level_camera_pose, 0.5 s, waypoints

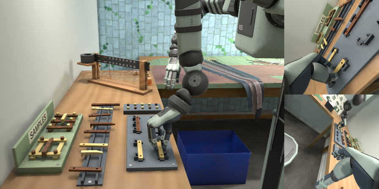R 144 331 1063, 1 100 0, -38 1 -92, 81, tips 13 -10 103, 18 89 104, 3 90 105, -11 90 102. L 50 374 616, 2 98 -20, 99 0 12, 3, tips 12 -26 105, 13 -47 105, 6 -37 58, -9 -35 52. Base. Camera 399, 0 34 94, 100 -1 0
R536583516501600500462501408081t500500500i500500500m500500500r500500500 L512594404502598480599500512003t500500500i500500500m500500500r500500500 B500500500

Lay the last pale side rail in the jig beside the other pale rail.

L512594404502598481599500512008t500504500i499495500
